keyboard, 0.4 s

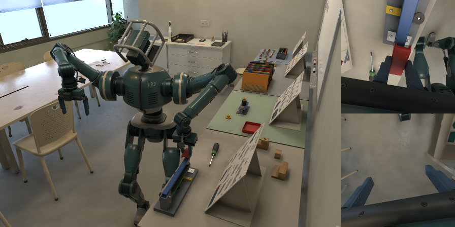R -479 580 1160, 0 100 0, 98 0 -19, 110. L 54 792 1104, 10 98 19, -91 1 41, 29. Base. Camera 925, -2 46 89, 100 3 0

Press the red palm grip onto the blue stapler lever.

L> d3 f7 s3 i1 x8
